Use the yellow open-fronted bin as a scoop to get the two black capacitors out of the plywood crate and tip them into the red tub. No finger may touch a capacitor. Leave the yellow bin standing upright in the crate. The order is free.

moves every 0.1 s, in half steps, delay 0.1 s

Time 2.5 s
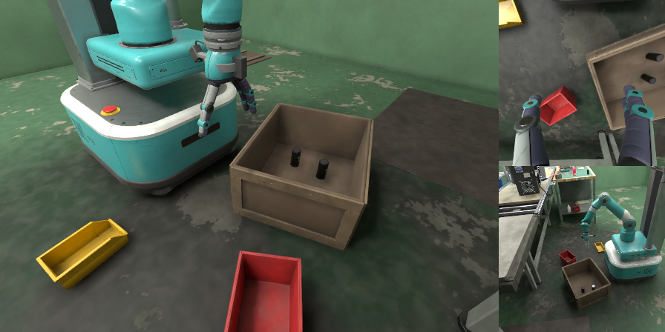C539 R488562357500600500566500575106t500437622i510562623m490562623e464453388

hold
R497502496500508500500
R493506487500518500500
R485512477502536501500
R478516464502558501500
R469520455502572501500
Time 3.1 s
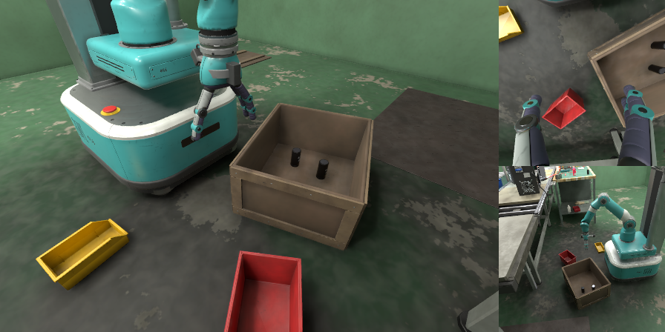C539 R485564352500600501584500555106t500437622i510562623m490562623e463455384

R463524453502576501500
R461526453503578504500
R460526455503580504500
R457526456501580503500
R453526459501580503500
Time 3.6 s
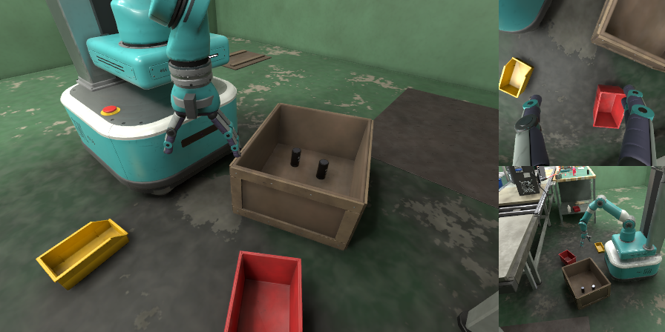C539 R475571340499600504599501486106t500437622i510562623m490562623e458463374

R453528461503580504500
R451528464503580504500
R448528465502580505500
R447528467502580505500
R445528470502580505500
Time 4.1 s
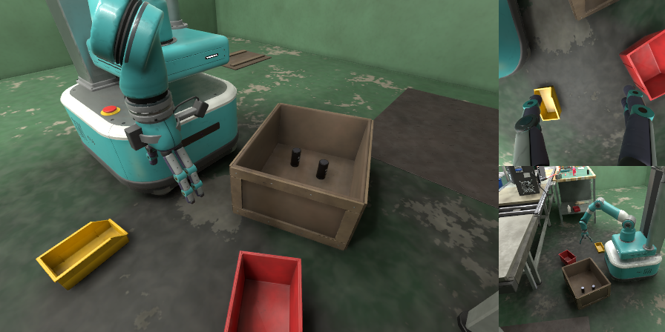C539 R462578330500600508563506422106t500437622i510562623m490562623e450471366

R443530471502580505500
R442530473502580505500
R440530477502578505500
R440530481502578505500
R439530483502580505500
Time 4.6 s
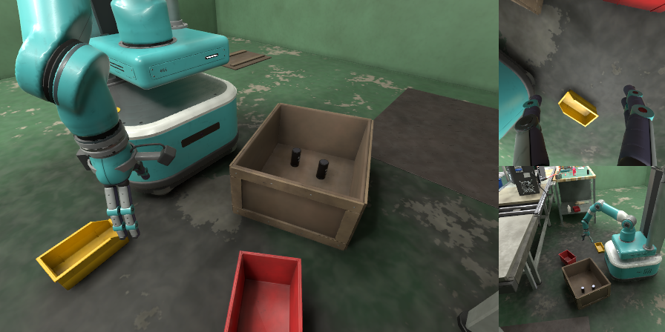C539 R446587323501600510494510401106t500437622i510562623m490562623e440480360

R438530485504580506500
R436530488504580506500
R436532490504580506500
R436532493504580506500
R436532497505578507500
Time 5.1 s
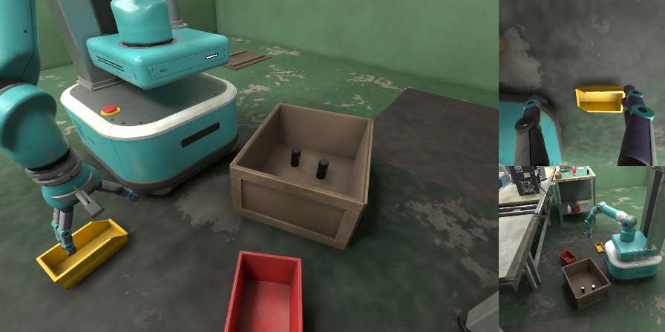C539 R430595320504599512428511431106t500437622i510562623m490562623e429489357

R436532499505580507500
R436532504505580507500
R436532506505580507500
R436532508505578507500
R436532511507578508500
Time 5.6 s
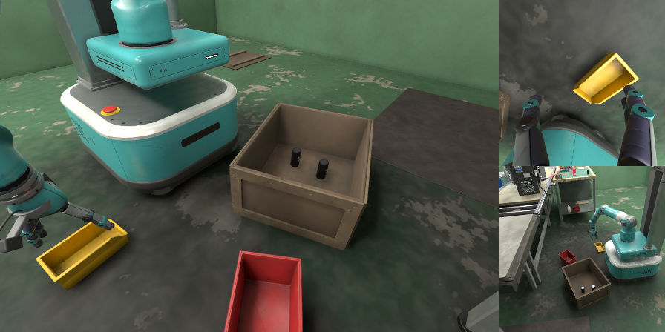C539 R411604321508599514400507505106t500437622i510562623m490562623e417499357

R439532514507576508500
R443530516507574508500
R453524514505562507500
R468518511504542504500
R481510506501524503500
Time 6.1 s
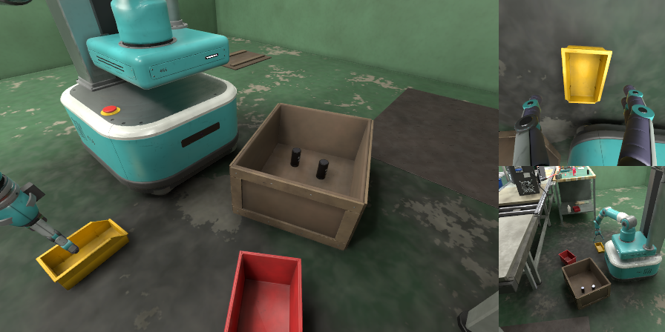C539 R399611324510598514416501555106t500437622i510562623m490562623e408507359

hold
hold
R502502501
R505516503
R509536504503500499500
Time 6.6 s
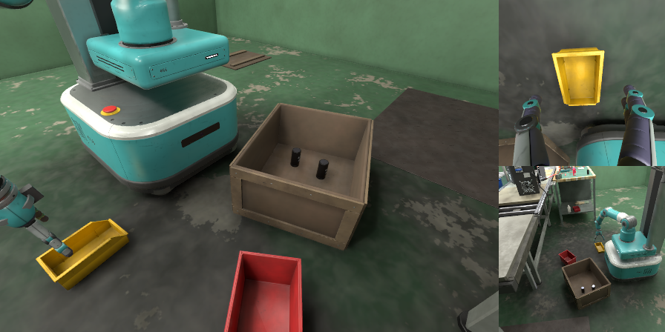C539 R399612325510599514419500558106t500437622i510562623m490562623e407508359

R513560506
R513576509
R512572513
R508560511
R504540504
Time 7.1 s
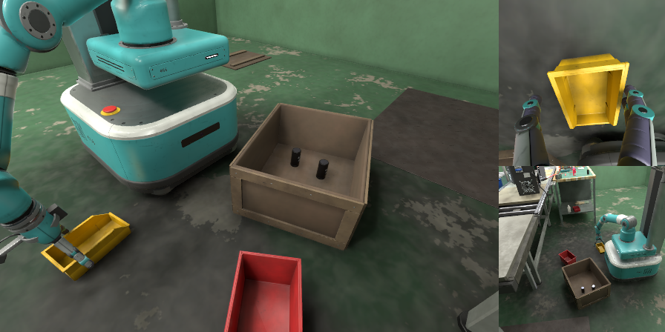C539 R401629327510598515419500558106t500437622i510563623m490563623e409525361

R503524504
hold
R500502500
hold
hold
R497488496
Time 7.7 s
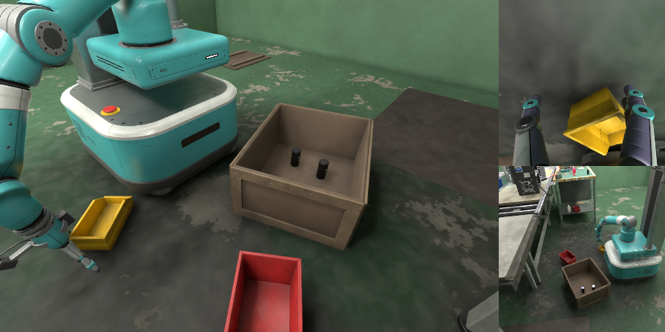C539 R402632328510598515419500558106t500437622i510563623m490563623e410528362

R494476495500498500500
R493462501500490500500
R496456512500478500500
R505456530500462500500
R513466545500448500500
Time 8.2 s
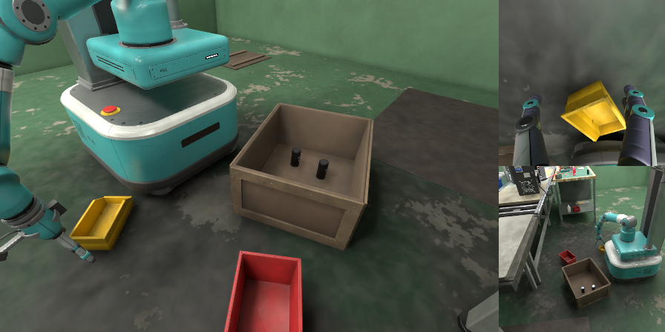C539 R401623330508598516410500544106t500437622i510563623m490563623e409515359

R517482555502442501500
R517498555502442501500
R513518545500456500500
R506536532501472498500
R503542521503486499500
